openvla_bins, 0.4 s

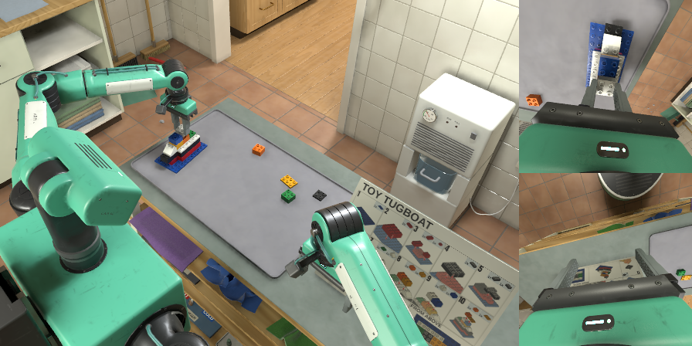R 136 237 1026, -1 70 72, -69 -52 50, 110. L -251 -144 1599, -1 69 72, -82 -42 39, 31. Base. Camera 1158, 1 -69 -72

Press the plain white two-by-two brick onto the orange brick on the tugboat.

128 128 128 128 128 128 255 129 128 127 128 128 128 43 128 128 128
